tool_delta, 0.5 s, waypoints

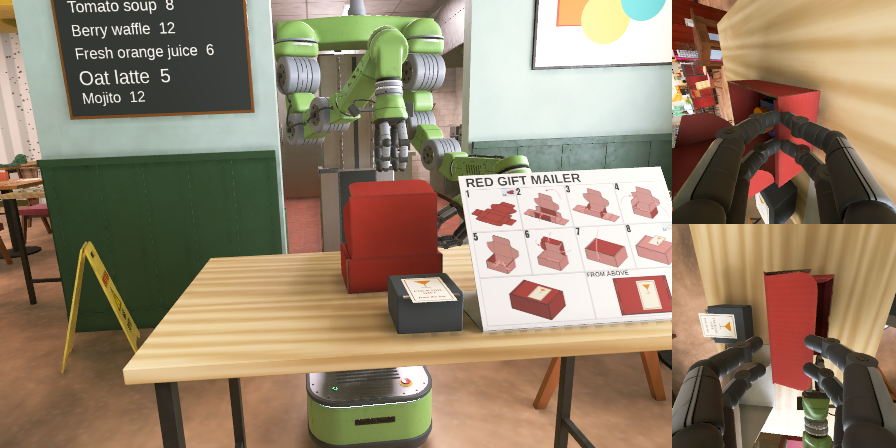R 119 85 966, 0 100 -10, -8 10 99, 45, tips 18 -31 146, 18 31 146, -18 31 147, -18 -31 147. L 236 283 1042, -77 63 -8, 63 78 4, 0, tips 18 3 146, 18 -11 148, -18 -10 149, -18 3 145. Base. Camera 368, -1 22 98, 100 4 0

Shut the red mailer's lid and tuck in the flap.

R500482511489499499499t500500500i500500500m500500500r500500500 L502506510498501499500t500498499i500510496m500513496r500498500
